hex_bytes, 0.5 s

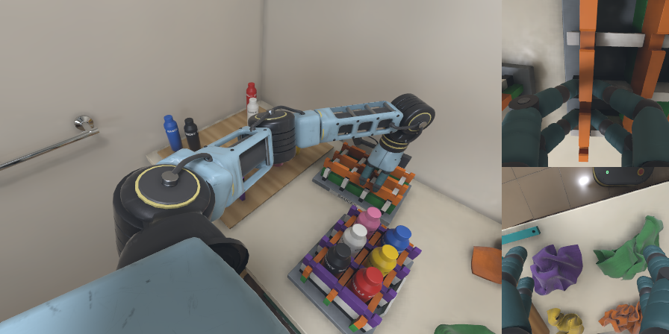R 421 291 -181, 0 100 0, -47 0 88, 112, tips 19 -66 131, 19 66 131, -19 66 131, -19 -66 131. L 339 485 421, -1 100 -2, 67 2 74, 5, tips 19 11 129, 19 -10 130, -19 -11 130, -19 10 130. Base. Head 62 45. Camera 1454, 0 71 71, 100 0 0

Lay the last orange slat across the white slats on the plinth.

8048017FE80080080000080080080080080080080080080080080080080480D882800800800FFF800800800800800800800800800800800800800800800800800
